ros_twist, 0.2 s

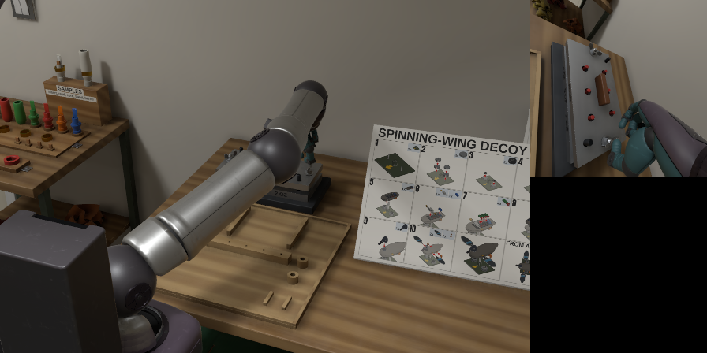R 797 -74 100, 9 -25 -97, 73 67 -10, 11, tips 17 29 106, 17 66 108, 6 43 74, -10 40 66, -21 39 60. Base. Camera -688 -551 943, 81 32 -49, 36 -93 -1

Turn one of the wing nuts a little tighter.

twist: {linear: {x: 0.001, y: -0.012, z: -0.055}, angular: {x: -0.01, y: 0.02, z: 0.04}}
gripper: {position: 0.011}
thumb: {thumb_x: 0.000, thumb_y: 0.000, thumb_z: 0.000}
index: {index_x: 0.000, index_y: 0.000, index_z: 0.000}
middle: {middle_x: 0.000, middle_y: 0.000, middle_z: 0.000}
ring: {ring_x: 0.000, ring_y: 0.000, ring_z: 0.000}
little: {little_x: 0.000, little_y: 0.000, little_z: 0.000}
cmd_vel: {linear: {x: 0.000, y: 0.000}, angular: {z: 0.00}}
